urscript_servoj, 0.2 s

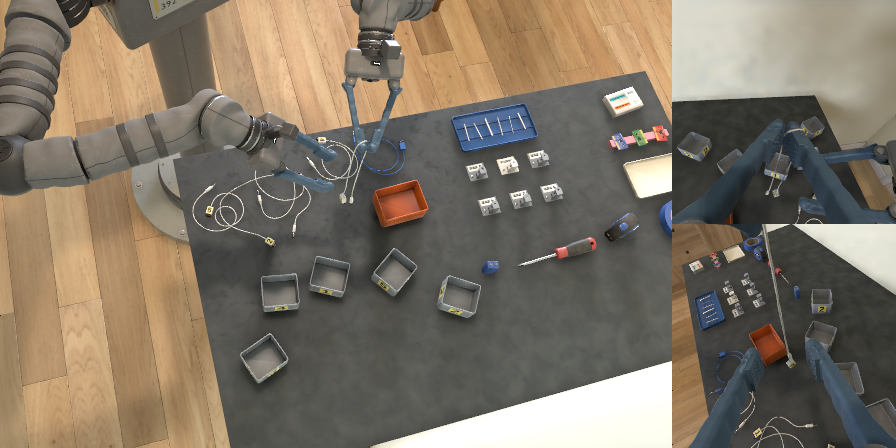R joints 96 42 -91 118 75 -53 -123, 577 0 1103, 55 59 -59, 73 -68 0, 50. L joints 68 31 -39 115 83 -93 -127, 619 49 1222, 69 -55 -47, -63 -78 0, 0. Camera 941 -390 2226, -22 28 -93, 60 80 10
servoj([1.6708, 0.7349, -1.5897, 2.0665, 1.3173, -0.9221, -2.1476]) # right
rq_move(153) # right
servoj([1.1845, 0.5451, -0.6827, 2.0045, 1.4556, -1.6201, -2.2127]) # left
rq_move(255) # left

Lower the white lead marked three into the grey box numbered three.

sync()
